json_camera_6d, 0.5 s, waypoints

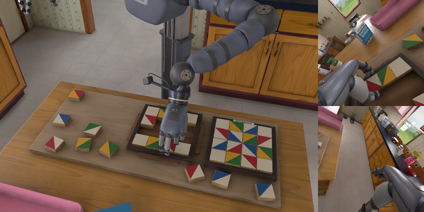R -461 -383 1146, 0 74 68, -75 45 -49, 96, tips 15 -12 123, 21 106 124, 4 106 125, -13 107 122, -28 104 102. L 28 118 915, 1 74 68, 26 -65 71, 48, tips 15 -15 124, 24 -78 125, 6 -78 125, -10 -43 56, -22 -42 51. Base. Camera 754, 0 -74 -68
{"right": {"position": [-0.461, -0.383, 1.146], "rotation": [0.665, 0.504, -0.552, -0.747, 0.452, -0.488], "gripper": 0.096, "thumb": [0.015, -0.012, 0.123], "index": [0.021, 0.106, 0.124], "middle": [0.004, 0.106, 0.125], "ring": [-0.013, 0.107, 0.122], "little": [-0.028, 0.104, 0.102]}, "left": {"position": [0.028, 0.118, 0.915], "rotation": [-0.965, -0.170, 0.199, 0.262, -0.655, 0.709], "gripper": 0.048, "thumb": [0.015, -0.015, 0.124], "index": [0.024, -0.078, 0.125], "middle": [0.006, -0.078, 0.125], "ring": [-0.010, -0.043, 0.056], "little": [-0.022, -0.042, 0.051]}, "base": [0.000, 0.000, 0.000]}

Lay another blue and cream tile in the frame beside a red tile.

{"right": {"position": [-0.461, -0.383, 1.146], "rotation": [0.665, 0.503, -0.552, -0.747, 0.451, -0.488], "gripper": 0.096, "thumb": [0.015, -0.012, 0.123], "index": [0.021, 0.106, 0.124], "middle": [0.004, 0.106, 0.125], "ring": [-0.013, 0.107, 0.122], "little": [-0.028, 0.104, 0.102]}, "left": {"position": [0.026, 0.106, 0.905], "rotation": [-0.965, -0.171, 0.198, 0.262, -0.654, 0.710], "gripper": 0.055, "thumb": [0.015, -0.012, 0.124], "index": [0.024, -0.082, 0.125], "middle": [0.006, -0.082, 0.125], "ring": [-0.010, -0.041, 0.063], "little": [-0.022, -0.040, 0.058]}, "base": [0.000, 0.000, 0.000]}
